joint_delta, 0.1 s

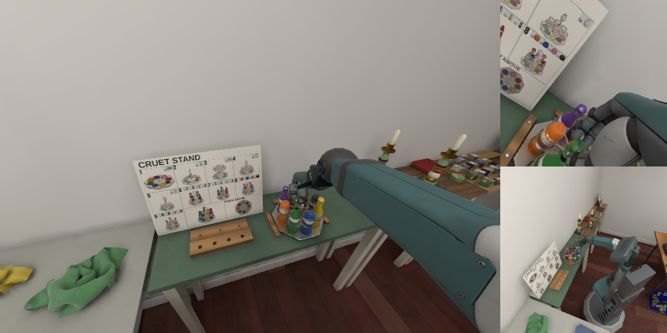R joints -32 -7 110 40 0, 448 258 172, 0 0 -100, 85 52 0, 14, tips 15 33 124, 24 62 125, 7 62 125. Torso joints 399. Base. Camera 19 214 571, 74 38 -55, 46 -89 0

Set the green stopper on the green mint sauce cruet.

R504503509488496486t501517494i498492497m499491496 B500500500
